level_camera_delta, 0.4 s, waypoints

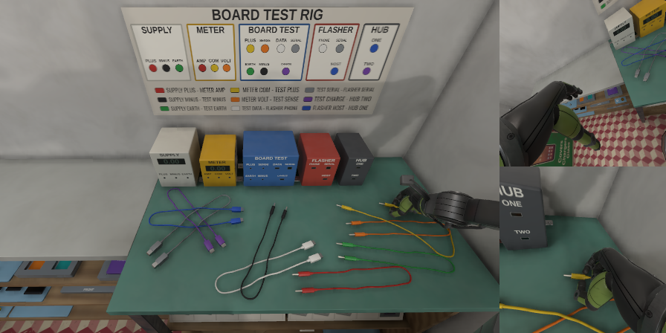R 446 592 457, -29 93 22, 59 -1 81, 6, tips 18 33 104, 18 61 106, 6 45 63, -10 43 55, -22 42 50. L -409 327 106, 0 100 0, 32 0 -95, 96, tips 15 12 123, 21 -106 124, 4 -106 125, -13 -107 122, -28 -104 102. Base. Head -19 42. Camera 586, 0 67 74, 100 0 0

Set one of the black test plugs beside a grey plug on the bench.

R508448493503503504504t499497502i499503502m500499506r501498504l501498504 L501500501500500500500 B500500500
